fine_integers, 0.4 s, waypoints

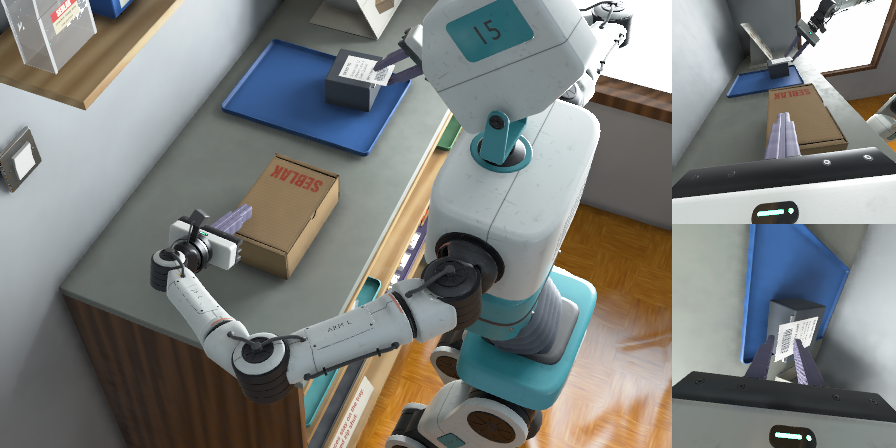R 468 -431 934, 71 -7 -70, 70 10 71, 36. L 523 110 974, 0 -93 -38, -100 0 0, 0. Base. Camera -165 1031 2309, 30 -56 -77, -89 -46 -1
46759,-43051,93432,16549,17861,6227,3600,52278,11005,97385,14882,-14860,10023,0,0,0,0

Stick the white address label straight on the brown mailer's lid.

47779,-42906,93496,16552,17852,6206,3600,52276,11014,97390,14878,-14859,10025,0,-2,-2,-1
